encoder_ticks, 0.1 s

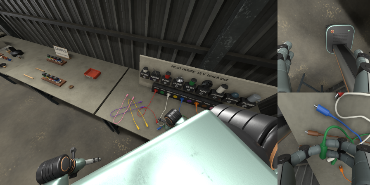R joints -39 21 129 14 -95 70, 189 -307 71, -11 -7 -99, 54 -84 0, 6, tips 0 -13 128, 12 11 130, -12 11 130. L joints -33 7 139 7 -105 91, 232 248 131, 0 -1 -100, -9 -100 1, 126, tips 0 75 145, 12 -74 147, -12 -74 147. Torso joints 906. Base. Head -26 53. Camera 117 -32 799, 54 -26 -80, -44 -90 0
1604,2290,3512,2206,972,2848,6,0,-13,128,12,11,130,-12,11,130,1670,2129,3625,2128,851,3081,126,0,75,145,12,-74,147,-12,-74,147,906,0,0,2048,1754,2655

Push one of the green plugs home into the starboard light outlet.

1674,2251,3486,2181,925,2770,0,0,4,117,12,-4,122,-12,-4,121,1672,2132,3624,2131,851,3083,126,0,75,145,12,-74,147,-12,-74,147,906,0,0,2048,1754,2655
